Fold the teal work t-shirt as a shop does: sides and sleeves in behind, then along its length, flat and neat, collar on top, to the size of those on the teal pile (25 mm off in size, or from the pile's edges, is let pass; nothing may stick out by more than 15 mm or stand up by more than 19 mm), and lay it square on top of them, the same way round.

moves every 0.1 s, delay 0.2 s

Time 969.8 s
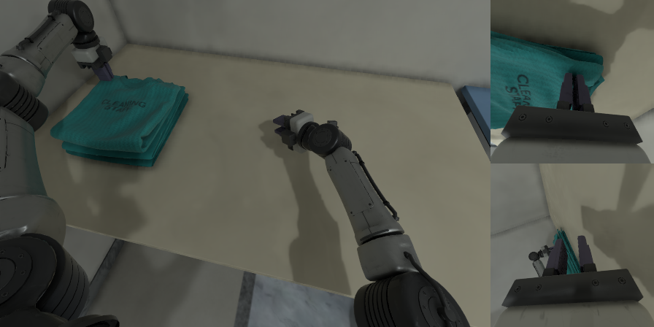C554 R526616368449541576522591466021e555592251 L387609416500600500515500599006e386571334 E549554

L508492498
L505495498
L503498499
hold
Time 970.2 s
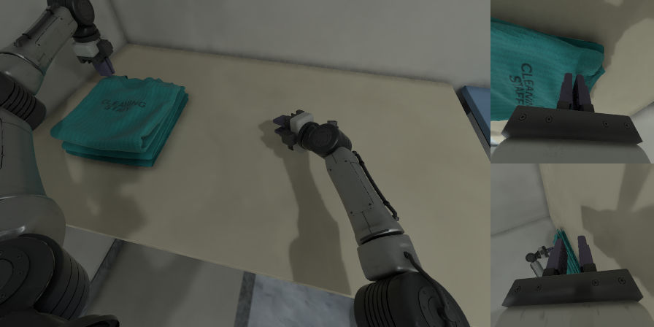C554 R526616368449541576522591466021e555592251 L390605415500600500515500599006e386570334 E549554

hold
hold
L494504504
L488507509500500500503
L486510510
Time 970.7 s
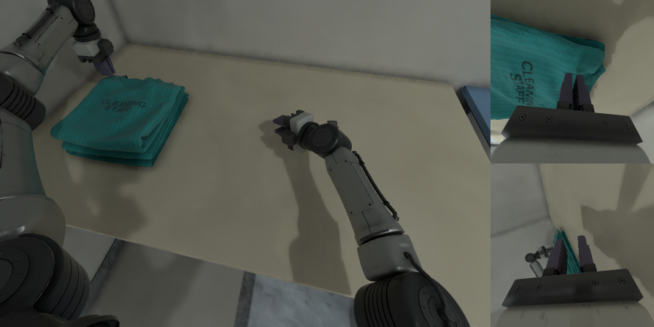C554 R526616368449541576522591466021e555592251 L391605415500600500515500599006e386570334 E549554

L488512509
L491515507
L494517505
L497518502
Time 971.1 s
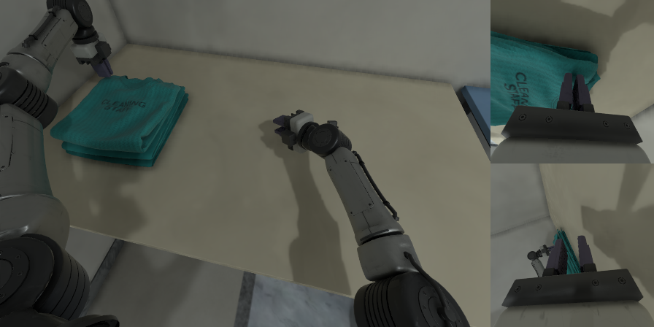C554 R526616368449541576522591466021e555592251 L386609418500600500515500599007e391571337 E549554

L498518501
L499512500
hold
hold
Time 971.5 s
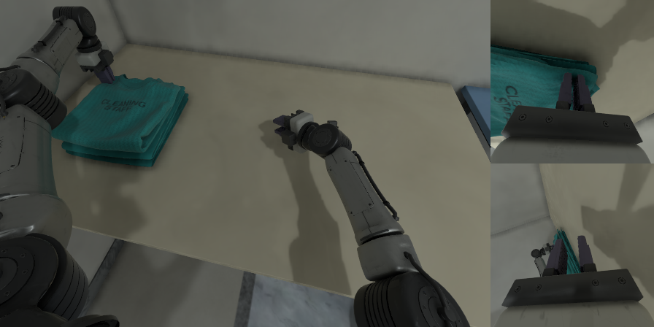C554 R526616368449541576522591466021e555592251 L384616420500600500515500599007e393573338 E549554

hold
L500501499
L500502499
L500504500
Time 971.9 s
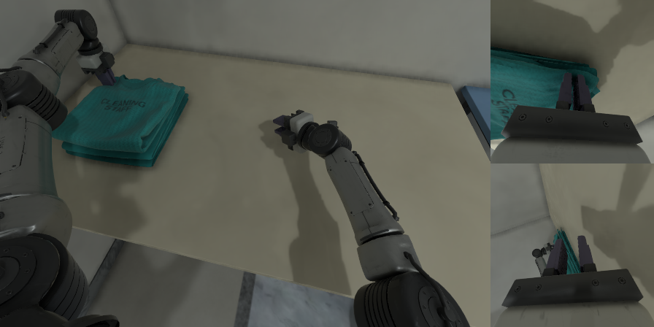C554 R526616368449541576522591466021e555592251 L384617420500600500515500599007e393573338 E549554

L500504500
L500504499
L500505499
hold
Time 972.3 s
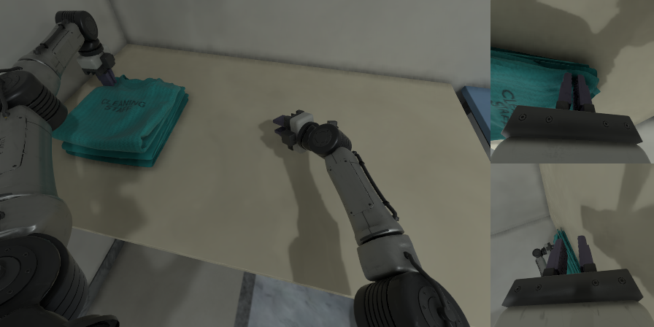C554 R526616368449540576522591466021e555592251 L384618420500600500515500599007e393573338 E549554

hold
L500495499
L501486499
L504483499
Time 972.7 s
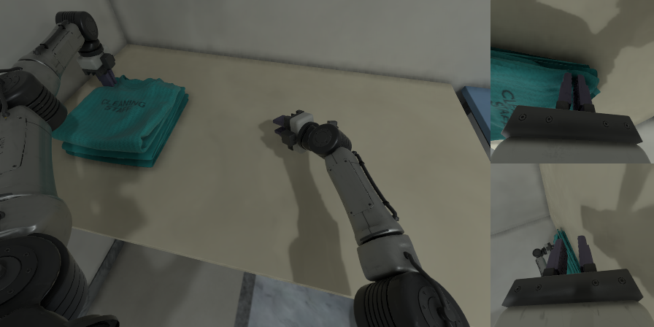C554 R526616368449540576522591466021e555593251 L384618419500600500515500599007e393574338 E549554

L508484498
L514488497
L517494496
L516505496
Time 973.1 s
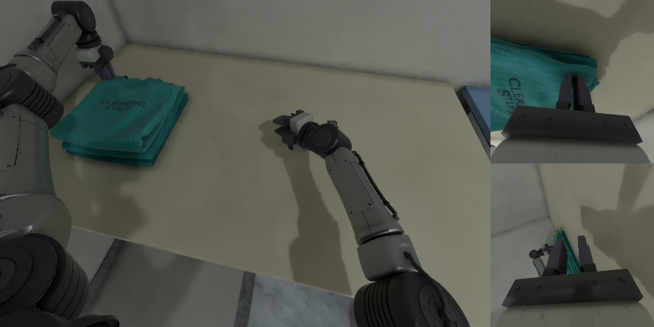C554 R526616368449541576522591466021e555592251 L387611419500600500515500599007e392572338 E549554

L511514497
L505519498501499500500
L502519499
L500513500500500500500
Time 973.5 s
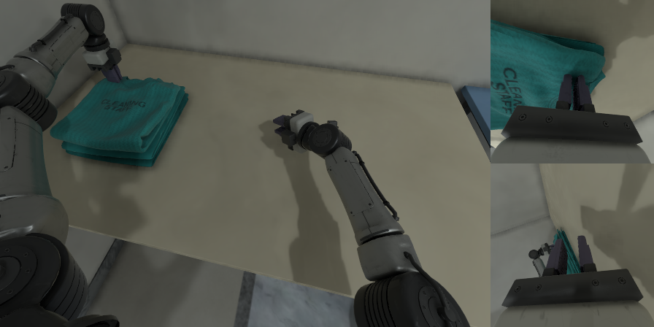C554 R526616368449541576522591466021e555592251 L392614418500600500515500599007e389572336 E549554

hold
hold
hold
hold
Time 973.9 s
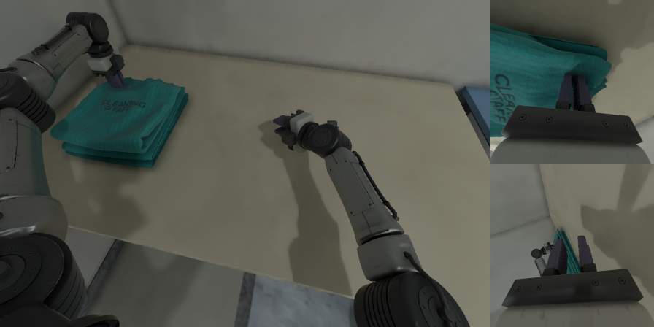C554 R526616368449540576522591466021e555593251 L392618418500600500514500599007e388573335 E549554

L501504499
L501505499
L500506499
hold
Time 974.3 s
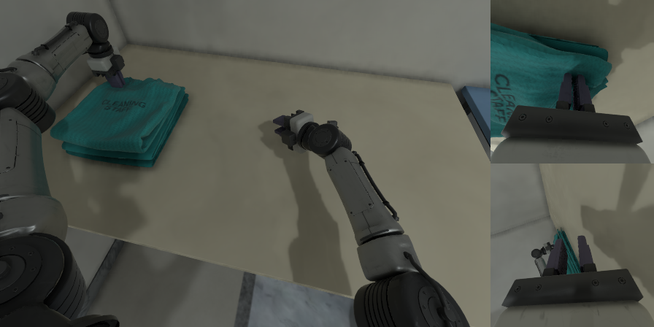C554 R526616368449540576522591466021e555593251 L392618417499600500514500599007e388573335 E549554

L501506499
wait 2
L501497499
L502488499
L505484499
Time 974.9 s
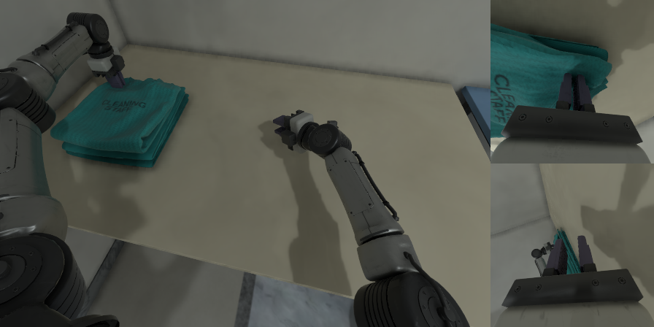C554 R526616368449540576522591466021e555593251 L392618417499600500514500599007e388573335 E549554

L509484499
L514488498
L518493497500501499500
L517504497
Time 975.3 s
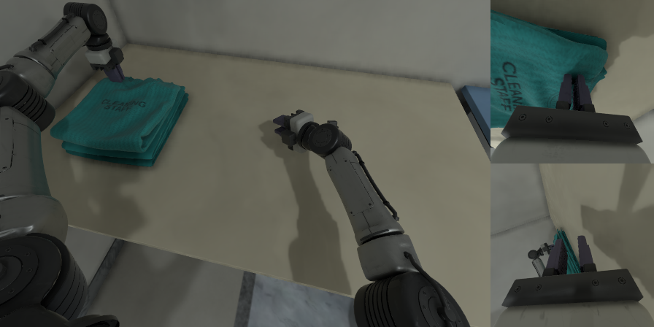C554 R526616368449541576522591466021e555592251 L395612417500600500515500599007e389572336 E549554

L512514498
L506520499
L501520500
L500513500
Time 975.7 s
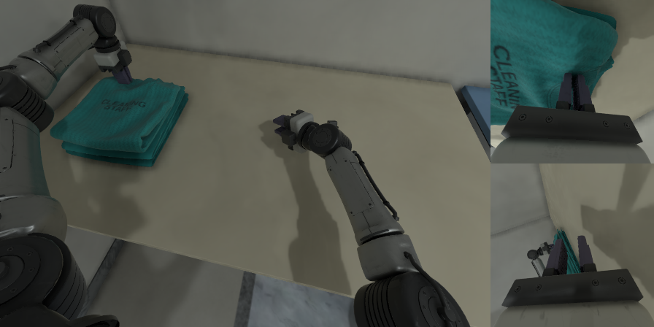C554 R526616368449541576522591466021e555592251 L401614416500600500515500599007e388572335 E549554

hold
hold
hold
hold
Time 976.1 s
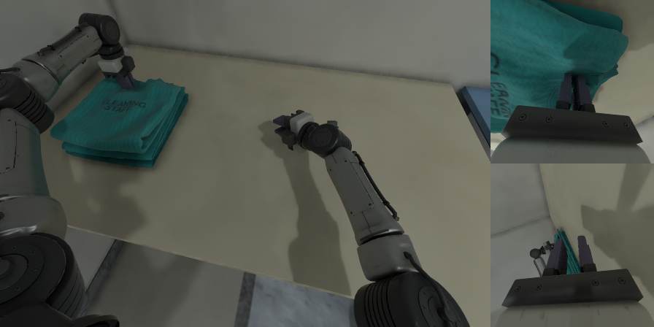C554 R526616368449540576522591466021e555592251 L401618416500600500515500599007e388573335 E549554

L500504500
L500505500
L500506499
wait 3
L500506499
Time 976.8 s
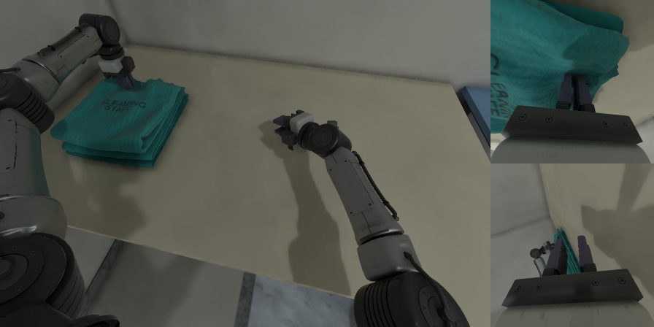C554 R526616368449540576522591466021e555592251 L401618416500600500515500599008e388573335 E549554

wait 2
L501496499
L502487499
L504483499
L507484499
L513487499
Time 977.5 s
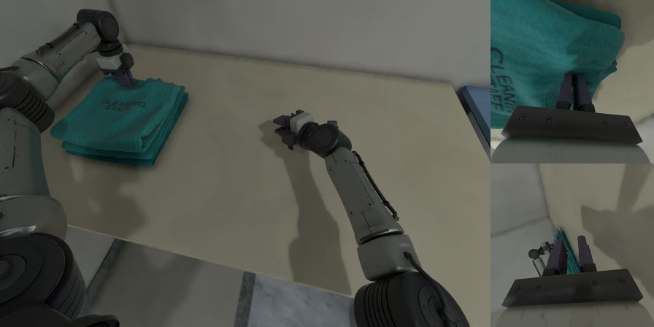C554 R526616368449541576522591466021e555592251 L402615416500600500515500599007e388572336 E549554

L518492498500499500500
L518504497
L513514498
L506520499
